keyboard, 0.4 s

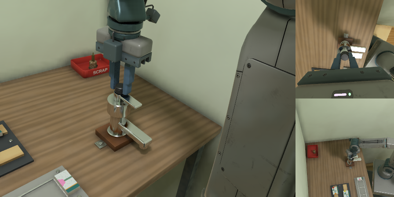R -25 301 503, 0 100 1, 83 0 -56, 25. Camera 452, 6 54 84, 99 -12 0

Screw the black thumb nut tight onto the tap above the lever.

> s1 e47 x25
